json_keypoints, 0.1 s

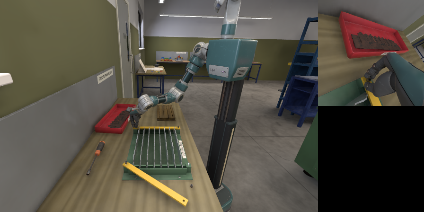R 539 -229 61, -1 -1 -100, 19 -98 1, 9, tips 14 33 125, 23 54 127, 6 61 125, -10 43 57, -22 41 52. Base. Camera 841 584 553, -48 -79 -38, -86 51 2
{"arm": {"points": [539.5, -227.6, 180.6, 536.1, -214.8, 60.4, 541.6, -243.7, 60.8], "thumb": [13.9, 33.0, 124.6], "index": [23.4, 54.1, 126.7], "middle": [6.4, 60.6, 125.3], "ring": [-10.2, 42.6, 56.7], "little": [-21.9, 41.2, 51.5]}, "base": [0.0, 0.0, 0.000]}

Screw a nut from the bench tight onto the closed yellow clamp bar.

{"arm": {"points": [538.0, -227.2, 180.0, 524.9, -210.5, 59.7, 549.8, -249.0, 60.4], "thumb": [14.2, 28.4, 124.6], "index": [23.4, 72.1, 123.7], "middle": [6.4, 67.6, 125.3], "ring": [-10.2, 40.9, 62.2], "little": [-20.9, 39.2, 57.5]}}
